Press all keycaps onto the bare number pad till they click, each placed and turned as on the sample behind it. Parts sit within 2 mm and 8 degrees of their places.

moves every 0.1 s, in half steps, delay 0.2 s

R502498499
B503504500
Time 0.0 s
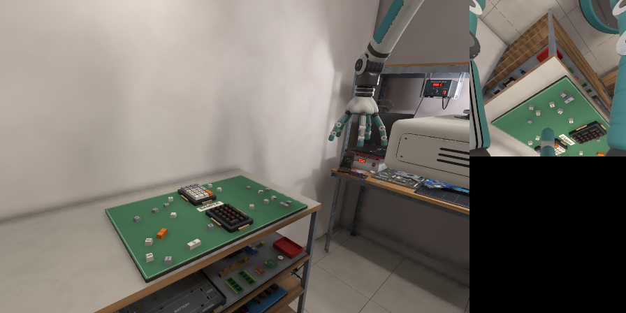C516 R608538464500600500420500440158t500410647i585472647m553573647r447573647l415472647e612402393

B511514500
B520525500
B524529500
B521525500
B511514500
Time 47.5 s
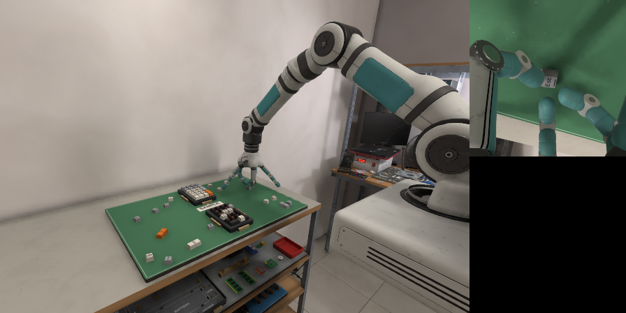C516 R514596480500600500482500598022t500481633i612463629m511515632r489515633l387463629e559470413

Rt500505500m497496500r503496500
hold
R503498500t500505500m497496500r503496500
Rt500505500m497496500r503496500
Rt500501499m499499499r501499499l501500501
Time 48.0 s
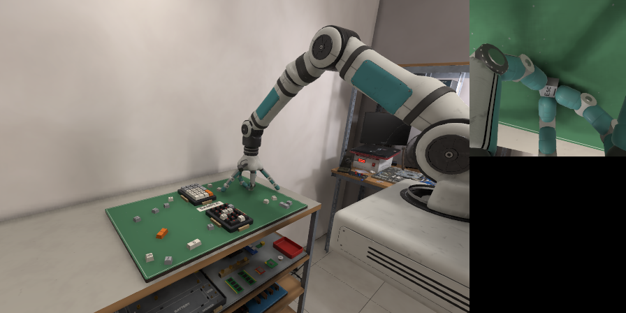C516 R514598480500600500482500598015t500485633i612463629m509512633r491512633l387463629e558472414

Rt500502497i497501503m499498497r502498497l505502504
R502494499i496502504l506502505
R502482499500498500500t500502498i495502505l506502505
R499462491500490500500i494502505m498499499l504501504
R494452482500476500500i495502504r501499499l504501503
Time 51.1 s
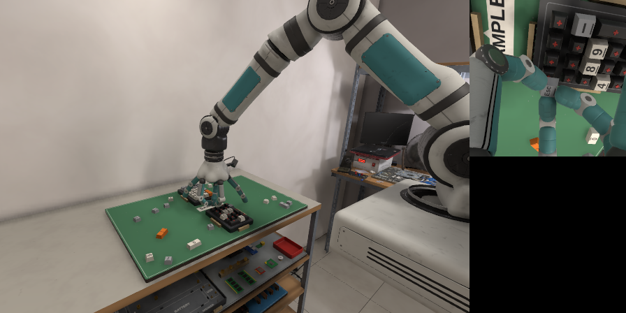C516 R481590425500600500490500400014t500485632i602467638m509512633r491512633l399467637e546458385

R503506500m501501500r499501500
Rt500498500
Rt500498500m501502500r499502500
Rt500497500m502503500r498503500
R502490496498500501500
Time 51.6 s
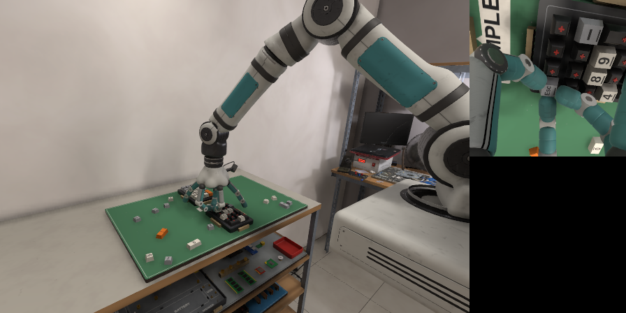C516 R481594425500600500490500400017t500484633i602467638m509513633r490513633l399467638e544460386

R501482492494500502500
R502484482486500500500i504499497l496499497
R500492473480500502500i507497494l493498496
R501502480484500502500i509497493l491497494
R501508494i507497494l493498495
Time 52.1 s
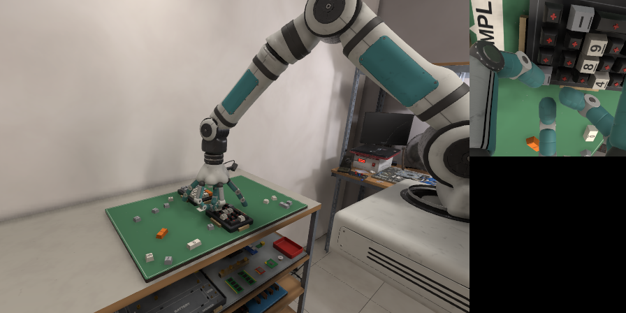C516 R481591421500600493490493401023t500481633i603467637m511516633r488516633l397466637e545459386

R502512499i505498496r501499500l496499496
R503514498t500499501
R503512498
Rt500497504l496499496
Rl496499496
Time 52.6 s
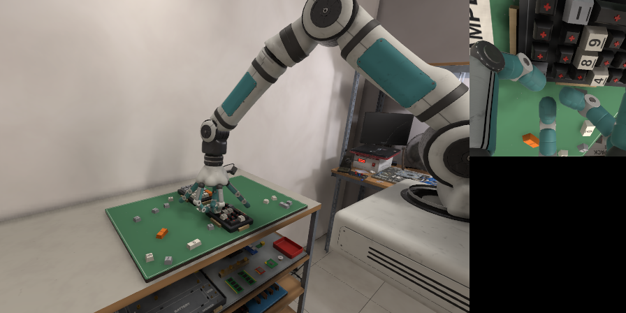C516 R481593420499599488490488401021t500483630i613463629m511516633r489515633l391465632e544461388

Rt500496506l496499496
R502506496t500495506l496499496
R502494496
R506482498t500494507l496498496
R515482507500498500500t500495505
R530486518501494502500t500499500
R554488535503488500500t500502497
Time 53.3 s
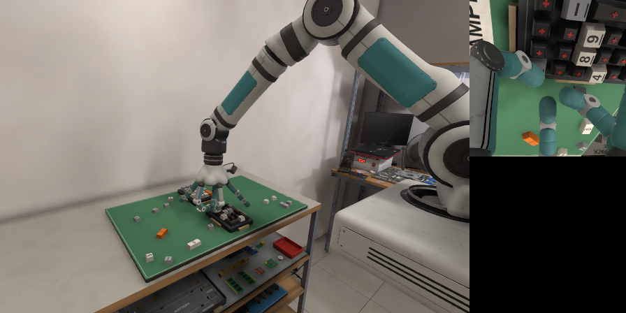C516 R481592420499599488490488401022t500481633i612463629m511516633r489515633l390465632e545460387

R579488549506486501500l497499497
R594490561507482500500t500502498
R601492566509480499500
R602496568509480499500t500501499
R601502566507480500500
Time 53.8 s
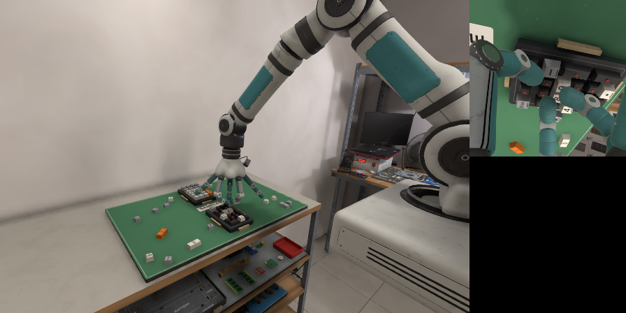C516 R497589431500600492501492400023t500480633i612463629m511516633r489515633l389464630e554454390

R596506562507482500500
R585508555507484500500
R562506539506488501500
R539502524504492499500
R520500511
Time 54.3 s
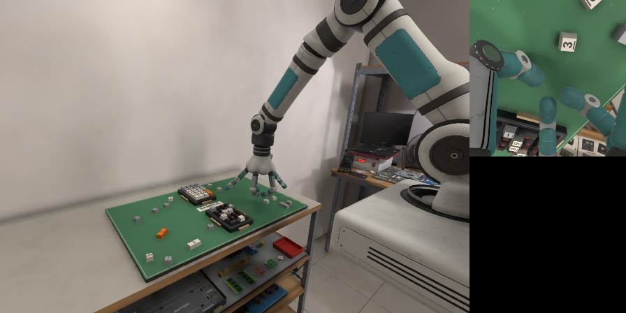C516 R523590448500600498519498402022t500481633i612463629m511516633r489515633l388464630e565451396

hold
hold
hold
R504514499
R507528500501498502500
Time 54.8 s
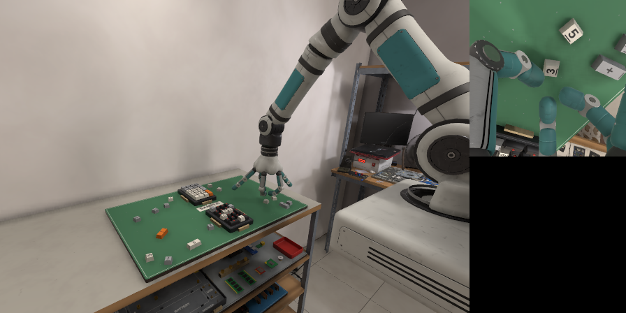C516 R528590451500600500523500403022t500481633i612463629m511516633r489515633l388464630e567451397

R507532500
R504528499
R503518500
R503510500t500502500m499498500r501498500l499500499
Rt500505500m497496500r503496500
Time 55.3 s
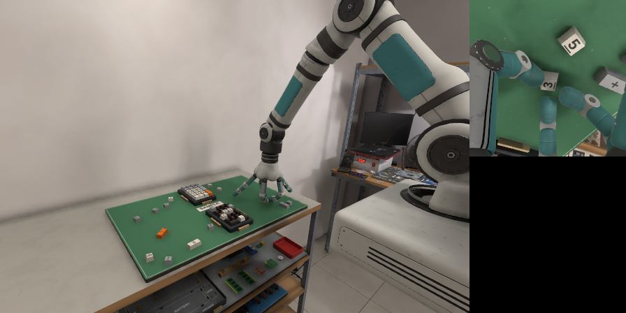C516 R529596451500600500523500403022t500481633i612463629m511516633r489515633l388463630e565454400

R502500499m497496500r503496500
Rt500505500m497496500r503495500
Rm497496500r503495500
Rt500502498m499498498r501498498
Ri498501502m498498497r502498497l501500500
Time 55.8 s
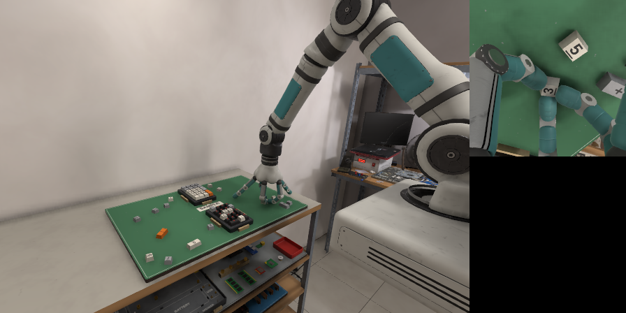C516 R529598451500600501523501403014t500485633i612463629m509513633r491512634l389464631e565455401

R502494499i496502503l502501502
R500482497i496502504l502501502
R494464487500502500500i495502504l501500501
R483452473498506501500i494502505
R463454448500514500500i496501503
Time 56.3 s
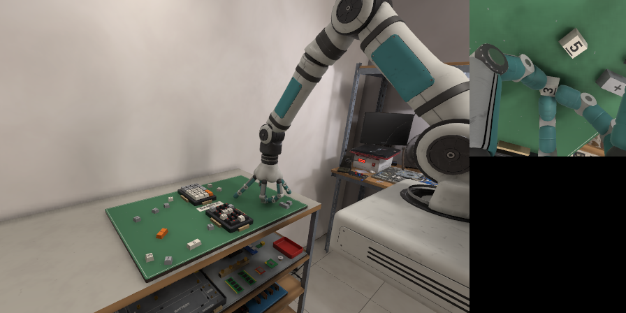C516 R528598451500600501523501403014t500485633i610464632m509512633r491511633l392465634e565454400

R446466423500520500500i496501503
R432482408500524500500
R428494402498526501500
R430502405498524501500
R440506415498522501500
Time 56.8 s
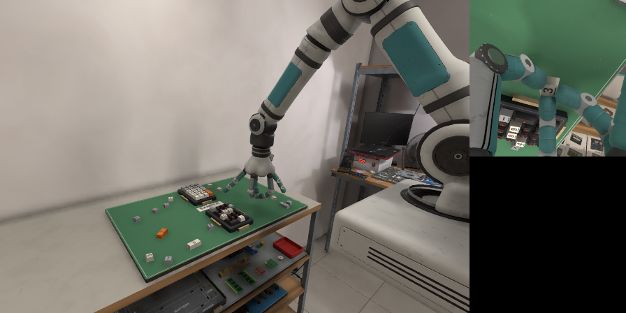C516 R518588438500600501512501401014t500485633i604466637m509512633r491511633l393465634e564448388

R457508440498516501500
R475504464498510501500
R491500484
R499498496
hold
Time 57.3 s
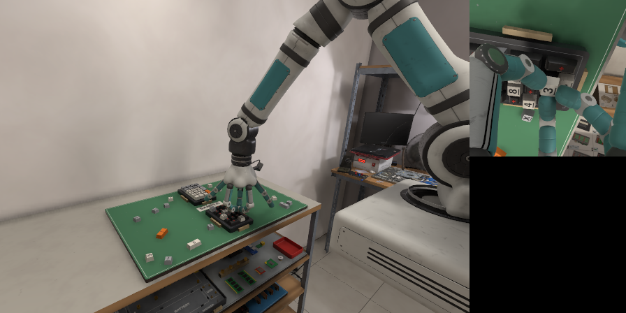C516 R502589416500600501491501400014t500485633i603467638m509512633r491511633l393465634e557448380

hold
R502506499500496500500
R502514499500494500500t500502499m499499499r501499499
R502516499t500501500
R502512499500498500500t500499500m500501500r500501500
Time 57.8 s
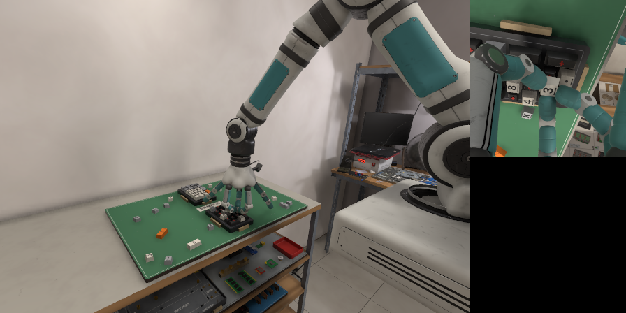C516 R501590415500600500492500400014t500485633i603467638m509512633r491511633l393465634e556448380

R502506499
Rt500498500m501501500r499501500
R503500500m501501500r499501500
R503498500t500497500m502503500r498503500
R503492498498500501500i501500500r498503500
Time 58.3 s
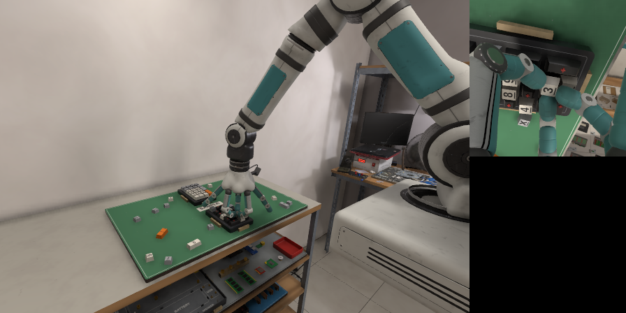C516 R501593415500600500494500400016t500484633i603467638m509513633r491512633l393465634e554450381

R503488493494500502500i501500499l499500499
R502490482486500500500i505498496l497499497
R502496472478500501500i507498494l496499496
R502502479484500502500i508497494l496499497
R503508493i506498495
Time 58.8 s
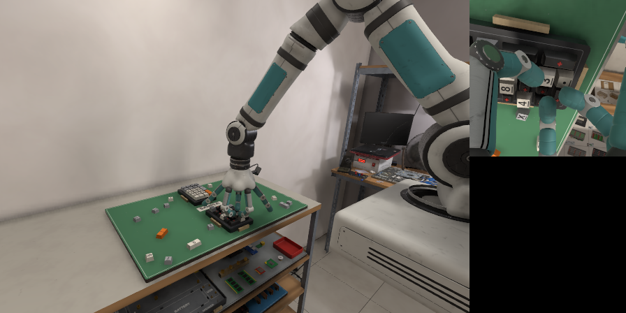C516 R501591413500600495494495400022t500481633i604466637m511516633r489515633l393465635e555449381

R502512499m500499500r500500499l496499497
R502514499l496499496
R503512498
Rt500498503
Rt500497504l496499497
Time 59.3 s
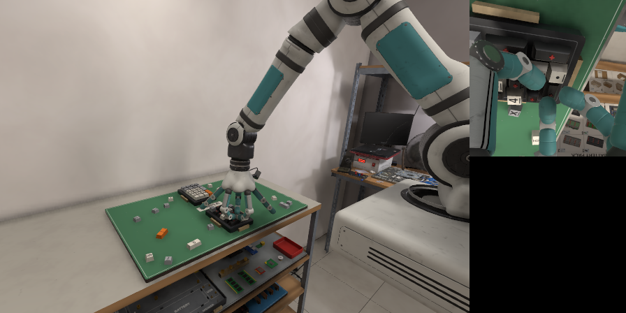C516 R501593411499599488494488401021t500483630i612464630m511515633r489515633l389464631e554451383

Rt500497505
Rt500496505l497499497
R504494495t500496506
R502482496t500495506
R489482498
